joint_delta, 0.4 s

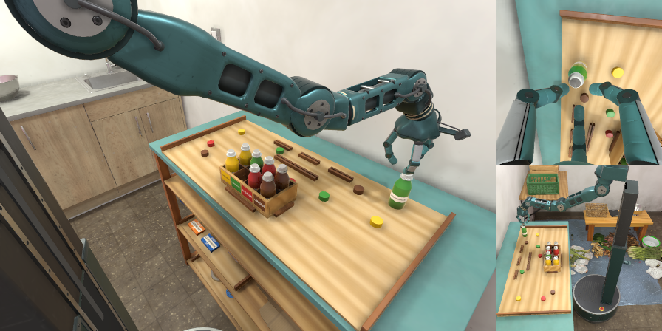R joints -2 53 43 -7 -52 -167, 729 23 162, 8 1 -100, -99 14 -8, 38, tips 0 -27 152, 24 14 152, -24 14 152. Torso joints 837. Base. Camera 118 -351 577, 31 76 -57, 92 -40 -4

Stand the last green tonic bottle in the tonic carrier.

R501497508501496498501t500500500i500500500m500500500 B520500493
